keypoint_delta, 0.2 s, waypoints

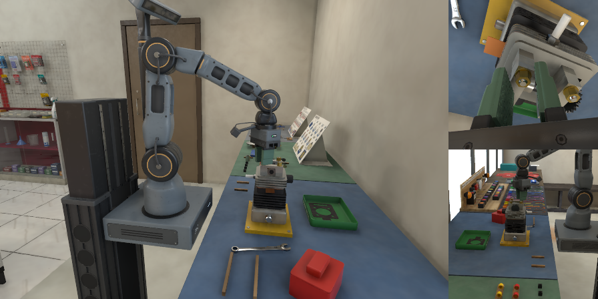R 131 228 766, 0 100 -1, -41 1 91, 25. Base. Camera 456, 0 25 97, 100 -1 0

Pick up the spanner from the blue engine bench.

R500492500502500496498500504
